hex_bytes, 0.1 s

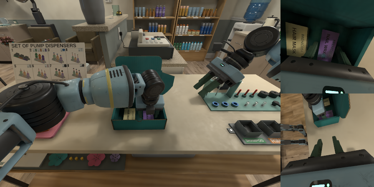R 234 255 347, -58 82 -1, -1 0 100, 34. L 39 406 347, 0 98 18, 100 -1 2, 62. Base. Camera 1225, 0 62 78, 100 0 0

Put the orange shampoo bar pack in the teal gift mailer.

800800800800800800B198358026DE8008008006FD800800800
